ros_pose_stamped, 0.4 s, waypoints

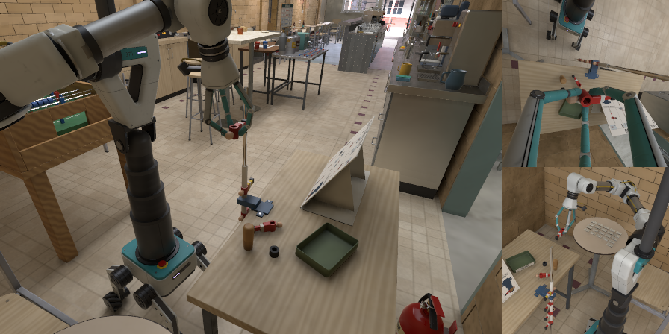R 463 -22 379, -6 34 -94, 22 92 32, 21, tips 0 -16 198, 13 8 198, -18 10 199. Base. Camera 871 -548 661, -48 72 -50, 83 56 2
pose: {position: {x: 0.4625, y: -0.0219, z: 0.3792}, orientation: {x: -0.104, y: -0.979, z: -0.167, w: 0.048}}
gripper: {position: 0.0213}
thumb: {thumb_x: 0.0000, thumb_y: -0.0157, thumb_z: 0.1980}
index: {index_x: 0.0126, index_y: 0.0081, index_z: 0.1981}
middle: {middle_x: -0.0181, middle_y: 0.0095, middle_z: 0.1991}
base: {forward: 0.0000, left: 0.0000, turn_left: 0.000}

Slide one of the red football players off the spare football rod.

pose: {position: {x: 0.4979, y: -0.0988, z: 0.2133}, orientation: {x: -0.108, y: -0.980, z: -0.163, w: 0.027}}
gripper: {position: 0.0065}
thumb: {thumb_x: -0.0010, thumb_y: -0.0085, thumb_z: 0.1960}
index: {index_x: 0.0071, index_y: 0.0086, index_z: 0.1970}
middle: {middle_x: 0.0006, middle_y: -0.0040, middle_z: 0.1912}
base: {forward: 0.0002, left: 0.0001, turn_left: 0.000}
